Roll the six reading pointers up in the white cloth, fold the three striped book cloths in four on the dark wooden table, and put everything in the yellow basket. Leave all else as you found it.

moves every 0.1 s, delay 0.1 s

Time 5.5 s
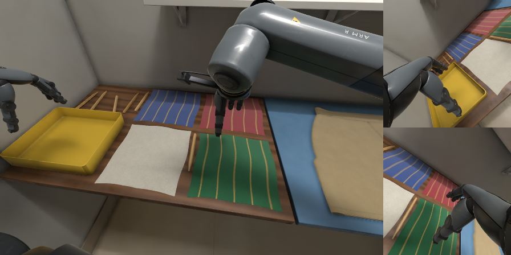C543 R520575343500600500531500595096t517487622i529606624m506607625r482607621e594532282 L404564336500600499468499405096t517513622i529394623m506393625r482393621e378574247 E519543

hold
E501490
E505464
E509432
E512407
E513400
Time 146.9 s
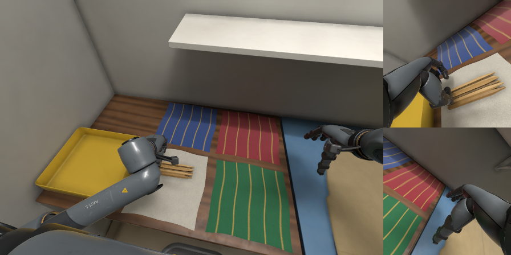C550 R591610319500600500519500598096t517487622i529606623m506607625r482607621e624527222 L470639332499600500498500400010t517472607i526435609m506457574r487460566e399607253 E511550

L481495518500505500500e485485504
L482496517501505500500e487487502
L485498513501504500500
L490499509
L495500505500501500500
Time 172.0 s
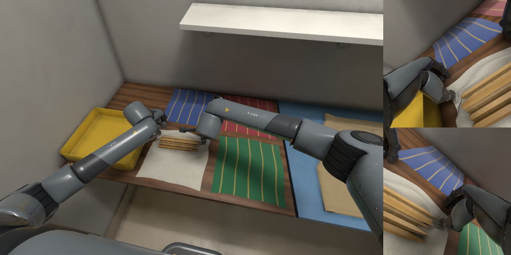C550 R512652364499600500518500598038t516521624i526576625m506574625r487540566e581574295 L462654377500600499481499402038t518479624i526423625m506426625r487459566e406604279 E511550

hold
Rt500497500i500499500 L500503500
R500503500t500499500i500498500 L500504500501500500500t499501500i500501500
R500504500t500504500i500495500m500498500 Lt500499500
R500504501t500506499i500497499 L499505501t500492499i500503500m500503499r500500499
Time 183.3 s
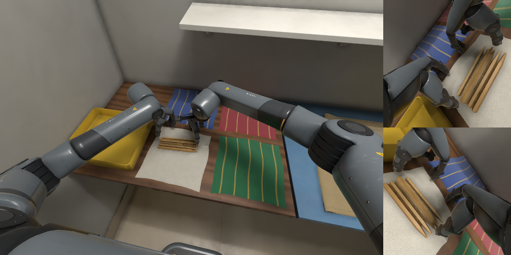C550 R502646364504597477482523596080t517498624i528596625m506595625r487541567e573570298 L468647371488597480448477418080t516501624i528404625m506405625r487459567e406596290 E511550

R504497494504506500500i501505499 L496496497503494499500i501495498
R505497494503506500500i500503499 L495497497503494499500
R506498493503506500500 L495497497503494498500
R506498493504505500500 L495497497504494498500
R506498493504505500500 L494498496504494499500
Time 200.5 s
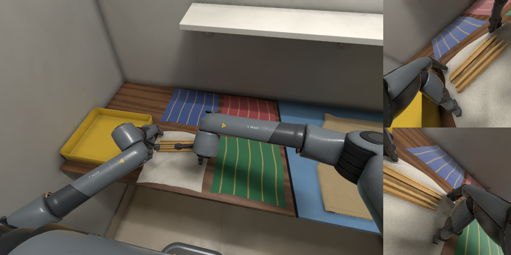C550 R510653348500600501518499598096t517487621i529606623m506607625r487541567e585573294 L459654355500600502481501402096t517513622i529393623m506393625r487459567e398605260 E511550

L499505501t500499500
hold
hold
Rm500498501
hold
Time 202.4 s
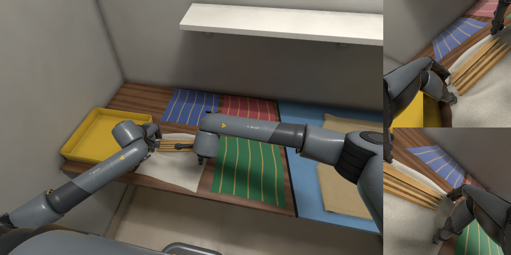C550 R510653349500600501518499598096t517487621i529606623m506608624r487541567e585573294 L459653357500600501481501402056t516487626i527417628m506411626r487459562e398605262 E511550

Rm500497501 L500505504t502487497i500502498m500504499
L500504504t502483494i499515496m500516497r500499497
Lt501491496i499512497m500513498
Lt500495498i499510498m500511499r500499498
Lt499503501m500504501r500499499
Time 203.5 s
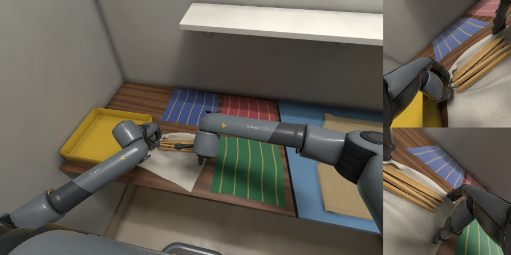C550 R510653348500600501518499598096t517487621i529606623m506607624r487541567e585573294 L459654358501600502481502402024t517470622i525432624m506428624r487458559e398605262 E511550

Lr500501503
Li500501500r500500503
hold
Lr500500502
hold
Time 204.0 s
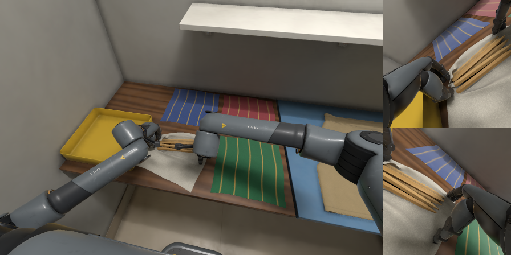C550 R510653348500600501518499598096t517487621i529606623m506607625r487541567e585573294 L459654358501600502481502402024t517471623i525433624m506429625r487459563e398605262 E511550

hold
Lr500500501
hold
hold
Rm500499500
hold
hold
hold
hold
hold
hold
Rm500500501
hold
hold
hold
hold
Rm500499501
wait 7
Lt499504501i500499501r500500501
Lt499507501i500496501m500498500
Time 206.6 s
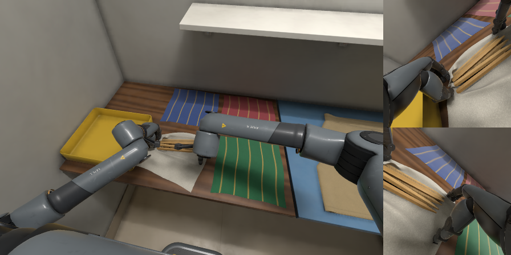C550 R510653348500600501518499598096t517487621i529606623m506607625r487541567e585573294 L459654358501600502481502402024t517471623i525433624m506429625r487459565e398605262 E511550

Lt499509501i501494500r500501502
Lt500509501m500498500
Rm500499500 Lt500508501i500496500r500500501
Lt500507500i500498500m500499500
Lt500507500
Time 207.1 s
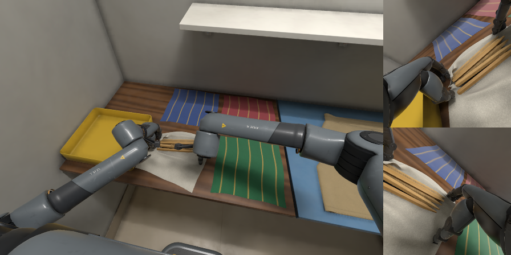C550 R510653348500600501518499598096t517487621i529606623m506607625r487541567e585573294 L459654358501600502481502402034t517477624i526427625m506427625r487460567e398605262 E511550

hold
Rm500500501 Lt500508500i500497500m500497500
L501502500t500508500
hold
Lt501506500i500498500m500498500
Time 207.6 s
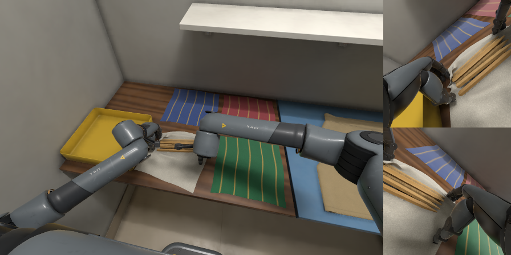C550 R510653348500600501518499598096t517487621i529606623m506607625r487541567e585573294 L459654358500600502481502402044t517485623i526424625m506424625r487460567e398605262 E511550

Lt501506500i500497500m500497500
Lm500497500
Li500498500
Rm500499500 L500503501t500503501i500497500m500497500
Lt500503501i500496500m500497500
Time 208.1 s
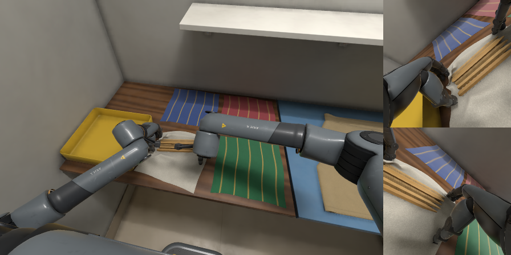C550 R510653348500600501518499598096t517487621i529606623m506607625r487541567e585573294 L459654358500600502481502402054t517491623i527421625m506420625r487460567e398605262 E511550

L500502500m500497500
Lt500505500i500495500m500495500
Lt500505499
Lt500508499i501495500m500494500
L501502500
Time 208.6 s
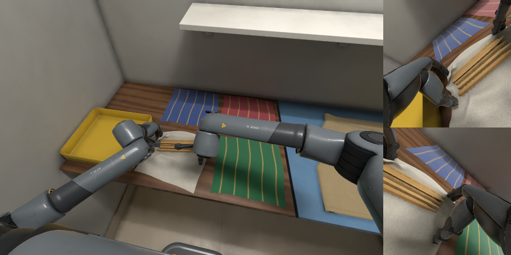C550 R510653348500600501518499598096t517487621i529606623m506607624r487541567e585573294 L459654358500600501481501402066t517496623i527414625m506413625r487460567e399605262 E511550

L501502500
Lt500504500i500497500m500497500
Lt500504500i500496500m500497500
Rm500500501 L500502500m500497500
Lt501505500i500496500m500496500
Li500497500
L500502501t501503500
Lt500503500i500496500m500496500
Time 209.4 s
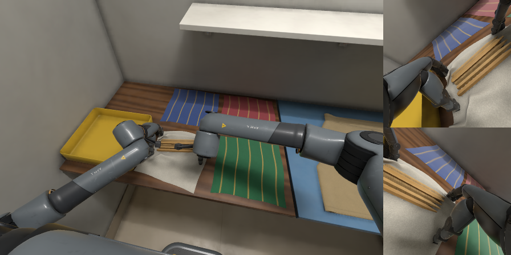C550 R510653348500600501518499598096t517487621i529606623m506607625r487541567e585573294 L459654358500600501481501402083t517506623i528406625m506406625r487460567e399605262 E511550

hold
L501503500i500497500m500496500
Lt500503499i500496500m500496500
L500502500t501503499
hold
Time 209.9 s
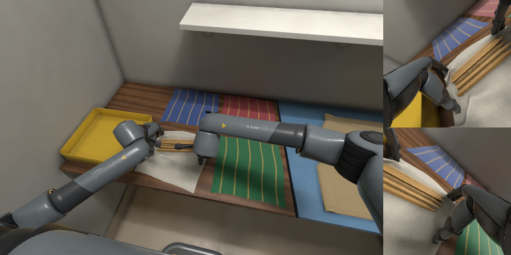C550 R510653348500600501518499598096t517487621i529606623m506607625r487541567e585573294 L460654358500600501481501402092t516509623i528400625m506400625r487460567e399605262 E511550

Lt501503499i500499500m500498500
L500502501t501503499i500498500m500496500
Lm500495500
Lt500500499i500499500
Lt500498500m500497499
Lt500497500
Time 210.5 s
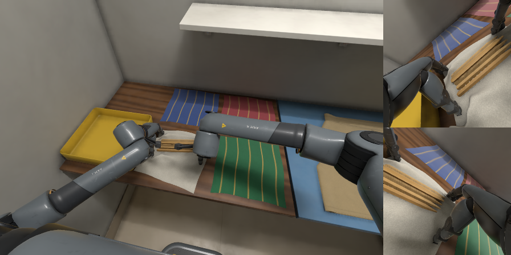C550 R510653348500600501518499598096t517487621i529606623m506607625r487541567e585573294 L460654358500600502481502402096t518512621i529398625m506395625r487460567e399605262 E511550

L500502501t500495502
Lt500493502m500501500
Rm500499500 Lm500502500
L500502501t500495501
hold
hold
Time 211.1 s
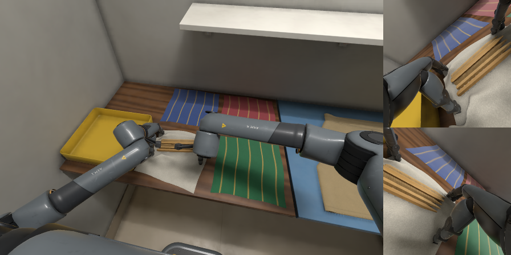C550 R510653348500600501518499598096t517487621i529606623m506607624r487541567e585573294 L460654358500600501481501402096t517509622i529397624m506395624r487460567e399605262 E511550

hold
hold
Rm500499501
hold
hold
L500502501
hold
hold
hold
hold
hold
hold
hold
hold
hold
Rm500499501
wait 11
Lt501497501
hold
hold
Rm500499500
hold
hold
hold
hold
hold
hold
hold
Rm500499501 Lt500496501i500501501m500502501
Lt501500500i500497499m500497501
hold
L500502501m500497500
hold
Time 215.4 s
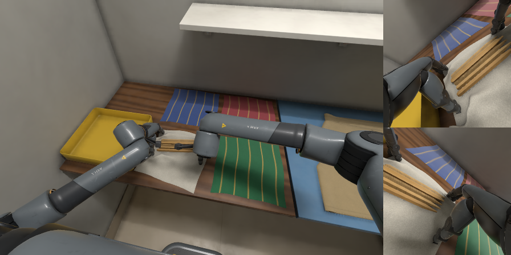C550 R510653348500600501518499598096t517487621i529606623m506607624r487541567e585573294 L460654358500600501481501402096t517509622i529395624m506393625r487460567e399605262 E511550

hold
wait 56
Rm500498501
L500501501500500500500
L500500501
L500499500
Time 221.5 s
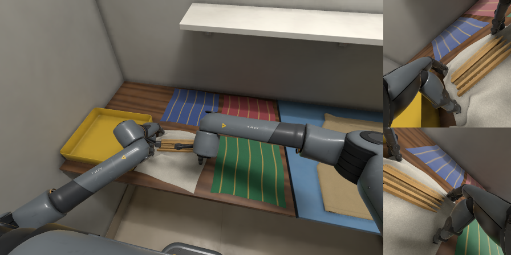C550 R510653348500600501518499598096t517487621i529606623m506607625r487541567e585573294 L460654358500600501481501402096t518509622i529394623m506393625r487460567e399605263 E511550

Rm500499501 L500495500
L500491500t500498502i500501501m500501500
L501489501t499490502i499506502m500507500
L501489501499500500500t499491501i499511501m500512500
L502490501497500501500t499495500i499514501m500511500
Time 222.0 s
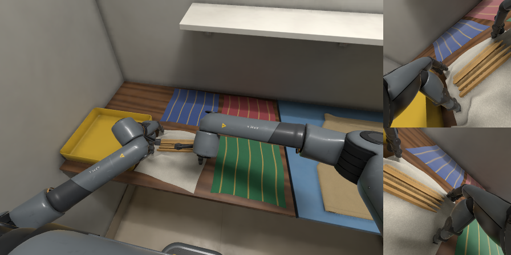C550 R510653348500600501518499598096t517487621i529606623m506607625r487541567e585573294 L460650358501600501481501402090t518503624i529397625m506397625r487460567e398604263 E511550

L504491502495500501500t499498500m500511500
L507492503494500501500t500497500i500502500m500505500
Rm500499500 L509492504494500502500i500501500m500504500
L511493504494500502500
L513493504493500501500i500501500m500502500
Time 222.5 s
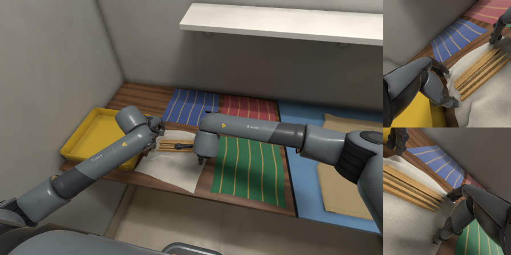C550 R510653348500600501518499598096t517487621i529606623m506607625r487541567e585573294 L463645359498600492482492402072t517497624i528409625m506409625r487460567e400603269 E511550

L514494504493500501500t500501500i500498500m500501500
L514495504494501501500t500497500i500501500m500502500
L514496504494501501500t500486500i500506500m500507499r500500497
L514497504494500501500t501476499i499512500m500511499
Rm500500501 L514498504494500501500t500503500i500499500m500498500r500500501
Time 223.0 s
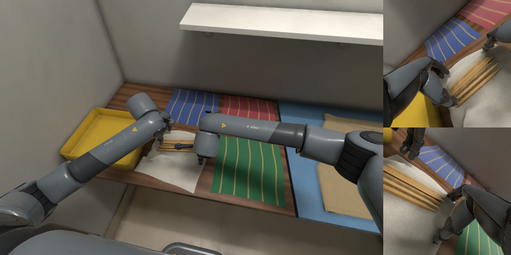C550 R510653348500600501518499598096t517487621i529606623m506607624r487541567e585573294 L471642360496598479482479404054t517486624i527415625m506416624r487459565e407604282 E511550

L513499503494500501500r500500502
L512502502494500501500
L511505502495500501500
L511508501495500501500t500502499
L510510501496500501500
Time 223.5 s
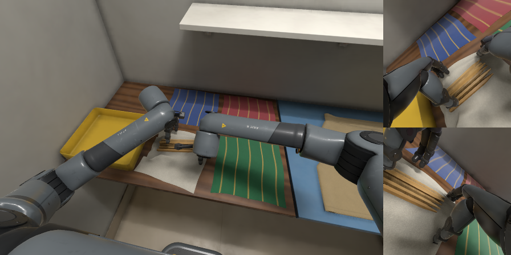C550 R510653348500600501518499598096t517487621i529606623m506607625r487541567e585573294 L477643361494595470482469406069t517496624i527410625m506410625r487460567e412604287 E511550

L508511501496500501500
L506510501497500501500
L505508501498500500500
L504505501
L502503501499500500500
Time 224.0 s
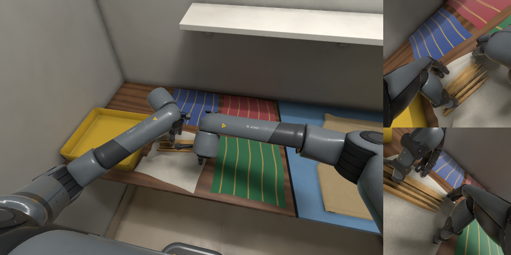C550 R510653348500600501518499598096t517487621i529606623m506607625r487541567e585573294 L480648361493593464483464408070t517497623i528410625m506410625r487460567e417604290 E511550

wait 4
Rm500499500
L500501501
hold
L500501501
Rm500500501
hold
hold
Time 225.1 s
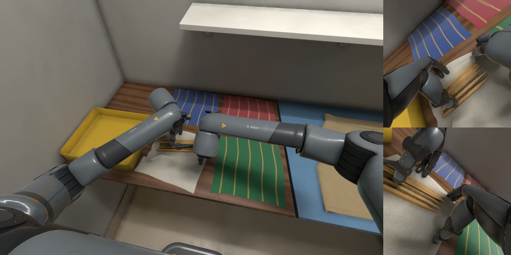C550 R510653348500600501518499598096t517487621i529606623m506607625r487541567e585573294 L481648361493593464483463409070t517497623i528410625m506410625r487460567e418604291 E511550

hold
L500501501
L500502501
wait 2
L500501500
Rm500499500 L500502500
Rm500499500 L500502501
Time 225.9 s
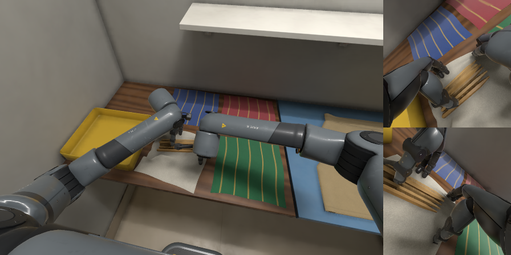C550 R510653348500600501518499598096t517487621i529606623m506607625r487541567e585573294 L480649361493593464483463409070t517497623i528410625m506410625r487460567e418605291 E511550

Rm500500499 L500502501
Rm500500501 L500502501
L500502500
Rm500500501 L500502500
Li500500499
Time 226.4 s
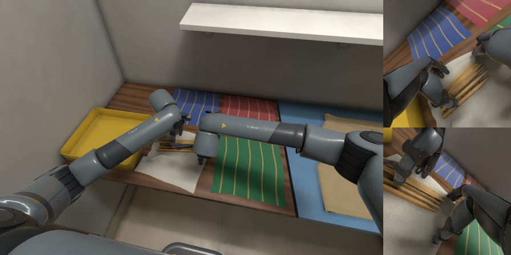C550 R510653348500600501518499598096t517487621i529606623m506607624r487541567e585573294 L480650361493593464483463409070t517497623i527410625m506410625r487460567e418605290 E511550

hold
hold
hold
hold
Lm500499500
hold
hold
hold
Rm500499501 Li500500501
hold
hold
hold
hold
hold
hold
hold
hold
Li500500499
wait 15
L501502498
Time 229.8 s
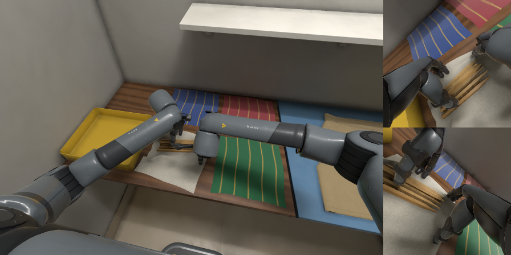C550 R510653348500600501518499598096t517487621i529606623m506607625r487541567e585573294 L480650361493593464483463409070t517496623i527410624m506410624r487460567e418605290 E511550

L501502496m500500501
L500501496
L500502496i500500501
L500502496
L500502495
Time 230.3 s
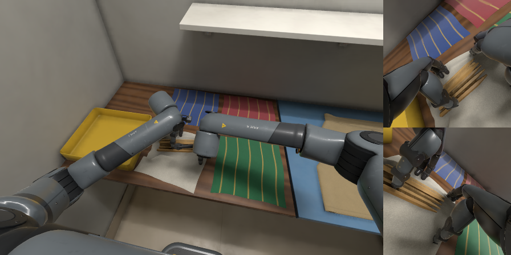C550 R510653348500600501518499598096t517487621i529606623m506607625r487541567e585573294 L481650359493593464483464408070t517496623i528410625m506411625r487460567e417605289 E511550

L500502495m500499500
L500502495
L500502496
L500502496i500500499
L500502495
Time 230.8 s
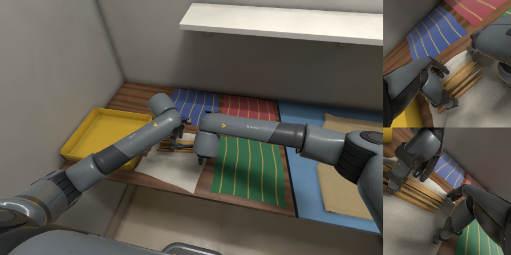C550 R510653348500600501518499598096t517487621i529606623m506607625r487541567e585573294 L481650357493593464483464408070t517496623i528410625m506410625r487460567e416606288 E511550

L500502495
L500502495
L500502496i500501500
L500502496
L500502495m500499500
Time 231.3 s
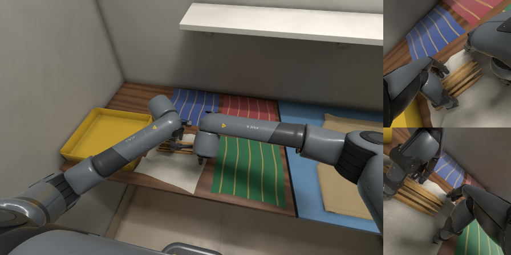C550 R510653348500600501518499598096t517487621i529606623m506607625r487541567e585573294 L481650355493593464483464408070t517496623i528410624m506410625r487460567e416606286 E511550

L500502495
L500502495i500501501
L501502496
L501502496
Rm500499500
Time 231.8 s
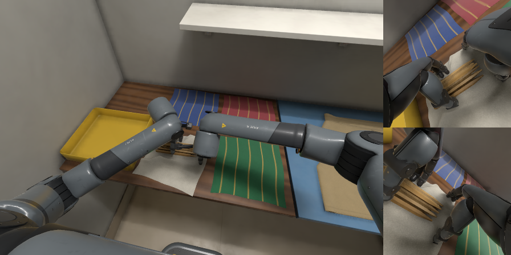C550 R510653348500600501518499598096t517487621i529606623m506607625r487541567e585573294 L481650352493593464483464408070t517496623i527410625m506410625r487460567e415607285 E511550

hold
hold
hold
hold
Lm500501500
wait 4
Rm500500501
hold
Li500500499
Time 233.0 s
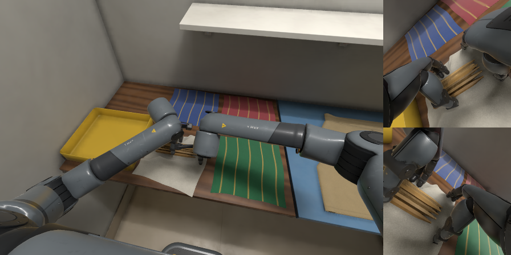C550 R510653348500600501518499598096t517487621i529606623m506607624r487541567e585573294 L481650352493593464483464408070t517496623i527410625m506410625r487460567e415607285 E511550

Rm500499501
hold
Lm500499500
hold
Li500500501
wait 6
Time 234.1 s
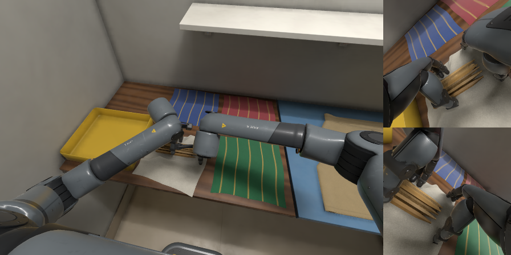C550 R510653348500600501518499598096t517487621i529606623m506607625r487541567e585573294 L481650352493593464483464408070t517496623i527410625m506410624r487460567e415607285 E511550

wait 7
L500502501
L500502503
L500502506
L500502507
L500502508
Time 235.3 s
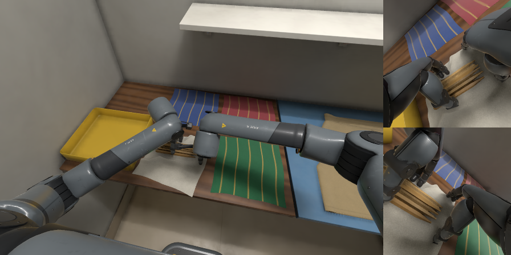C550 R510653348500600501518499598096t517487621i529606623m506607625r487541567e585573294 L481650353493593464483463409069t517496623i527412625m506410624r487460567e415607285 E511550

L500501508i500497499
L500501508
Rm500499500 L500502507i500497499
L500502507i500497500
L500501507
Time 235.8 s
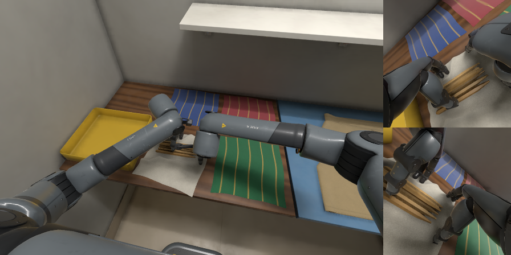C550 R510653348500600501518499598096t517487621i529606623m506607625r487541567e585573294 L481650356493593464483463409069t517496623i527411624m506411624r487460567e417606287 E511550

L500501508
L500502508
L500502507
L500501507
L500501508
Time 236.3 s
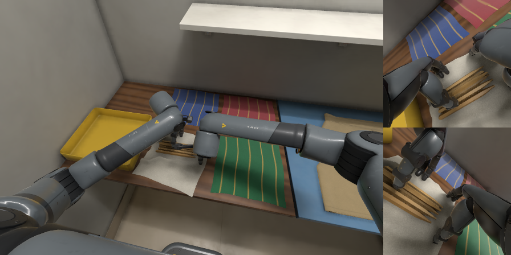C550 R510653348500600501518499598096t517487621i529606623m506607624r487541567e585573294 L481650360493593464483463409070t517496623i527410625m506410624r487460567e418605290 E511550

L500502508
Rm500499501 L500502507
Lm500499501
hold
Rm500498501
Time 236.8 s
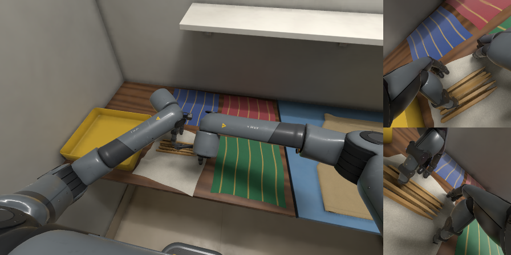C550 R510653348500600501518499598096t517487621i529606623m506607624r487541567e585573294 L481650363493593464483463409069t517496623i527411625m506410624r487460567e419605291 E511550

Li500497500m500498500
hold
hold
Lm500498500
hold
hold
hold
Lm500498500
Li500498500
hold
hold
hold
hold
hold
hold
hold
hold
Lm500499500
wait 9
L500499501498500500500
L500498501496500501500
L501498502495500501500m500501500
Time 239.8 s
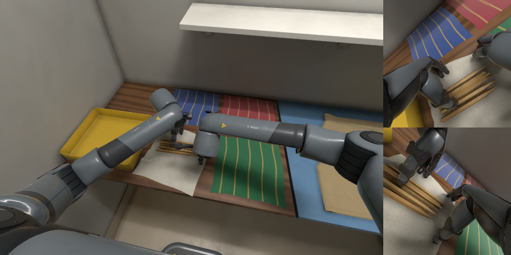C550 R510653348500600501518499598096t517487621i529606623m506607625r487541567e585573294 L481650363493593463483463409071t517496623i528409625m506409625r487460567e419605292 E511550

L501499502495500501500t500496500i500502500m500503500
L501500501495500501500t500494500i499508500m500508500
L501500501495500501500t500494500i499512500m500506500
Rm500499501 L502500502494500501500t500495500i500505500m500505500
L502500501494501501500t500495500i500504500m500505500
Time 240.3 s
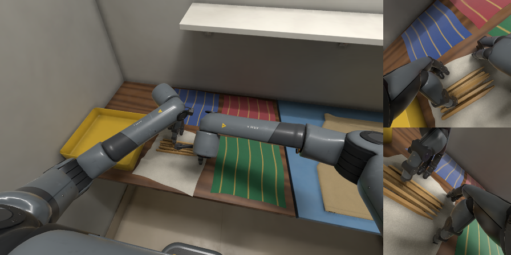C550 R510653348500600501518499598096t517487621i529606623m506607625r487541567e585573294 L482649363492589455484454413060t517492623i527415625m506415625r487460567e422603295 E511550

L502500501495501501500i500501500m500502500
L502501502495500501500t500488499i500506499m500506499r500500498
L502501502494500501500t500498500i500501500m500502500r500501500
L502501501494500501500t500490499i500506500m500507499r500500498
Lt500505500i500499500m500499500r500500501
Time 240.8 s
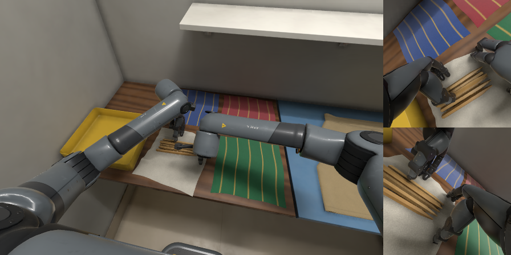C550 R510653348500600501518499598096t517487621i529606623m506607625r487541567e585573294 L482649363490583446484445418044t517482623i526421624m506421624r487460566e426601299 E511550

L501500501i500499500
Lt500506501
hold
hold
L500502501
Rm500499500
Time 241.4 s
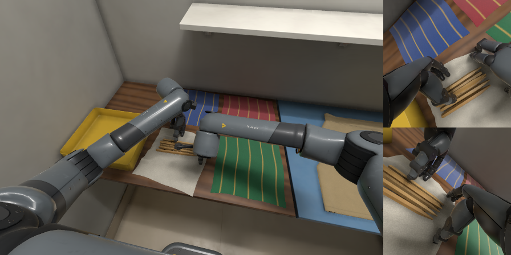C550 R510653348500600501518499598096t517487621i529606623m506607625r487541567e585573294 L483648363490582443485443420049t517486624i527420625m506420624r487460567e428601300 E511550

Rm500500499
Rm500500499 L500501500
Rm500500501 L500502500
Rm500500501
hold
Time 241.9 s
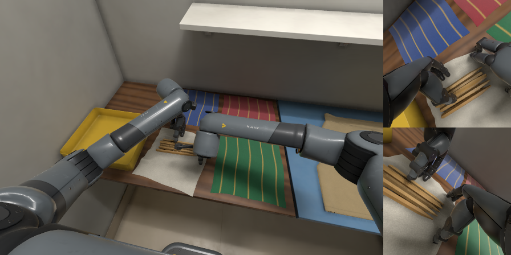C550 R510653348500600501518499598096t517487621i529606623m506607624r487541567e585573294 L483649363490582443485443420049t517486624i527420625m506420624r487460567e428601300 E511550

L500502501
hold
L500502500i500499500
Lm500499501
Rm500499501 Li500498500
L500503499
L499503498m500498501
L499502496
L499503496i500498501
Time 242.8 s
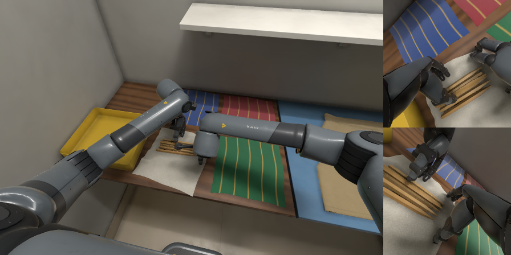C550 R510653348500600501518499598096t517487621i529606623m506607625r487541567e585573294 L483649363490582444485443419049t517486624i526421624m506421625r487460567e427601300 E511550

L499503496
L499503496m500497501
L499503496m500497500
L499503496i500497500
L498503496
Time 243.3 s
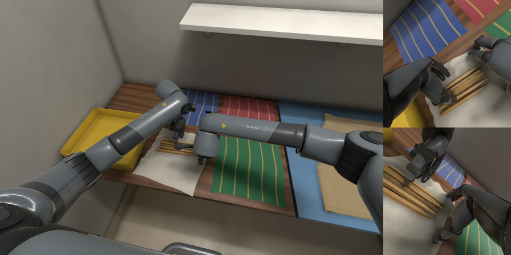C550 R510653348500600501518499598096t517487621i529606623m506607625r487541567e585573294 L483649361490582444484443419050t517486624i527420625m506420625r487460567e426602299 E511550

L498503495
L499503495m500499500
L499503496
L499503496
L499503496i500499499
